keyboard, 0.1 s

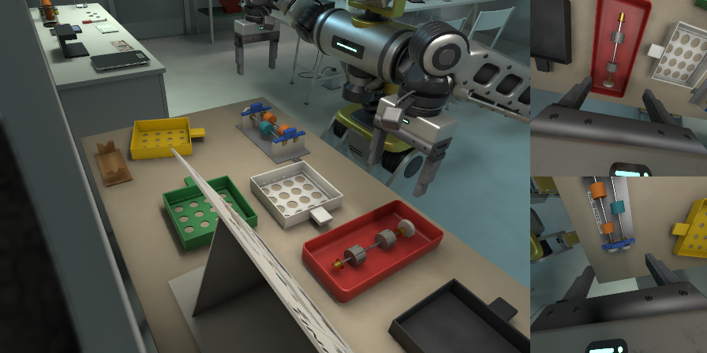R -12 337 938, 0 100 0, -85 0 -53, 90. L 237 348 478, -1 100 0, -53 0 85, 90. Base. Camera 520, 2 61 80, 100 -3 0

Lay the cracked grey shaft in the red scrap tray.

esc
